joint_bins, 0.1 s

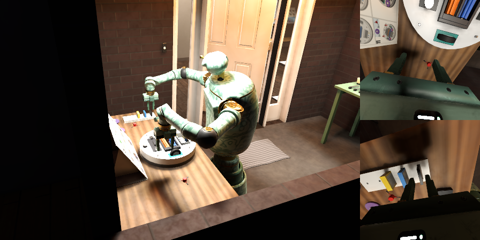R joints 84 67 -81 93 -128 100 71, 502 -421 78, 1 0 -100, -97 -24 0, 28. L joints 107 58 -93 119 130 -111 22, 443 251 178, 0 0 -100, -97 -25 0, 68. Torso joints 261. Base. Camera 537 1465 1022, -12 -87 -49, -99 12 3

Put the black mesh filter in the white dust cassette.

126 128 128 128 128 126 130 64 128 128 128 128 128 128 128 158 128 128 128 128
